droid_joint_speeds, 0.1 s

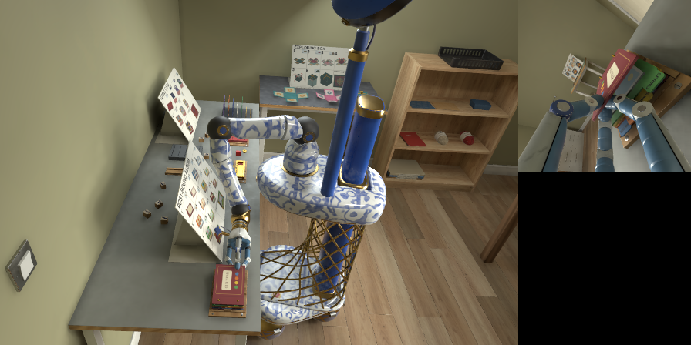R joints -23 78 24 119 119 66 -24, 216 475 54, -16 97 -16, 2 -15 -99, 0, tips 0 -10 146, 6 4 145, -5 4 146. Torso joints 592. Base. Camera 67 1292 1060, 10 -80 -59, -98 -17 7

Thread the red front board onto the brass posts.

[-0.04, -0.16, 0.00, 0.10, 0.18, -0.19, 0.02, 0.87, 0.000, 0.000, 0.000, 0.000, 0.000, 0.000, 0.000, 0.000, 0.000, 0.000, 0.000, 0.000, 0.00]
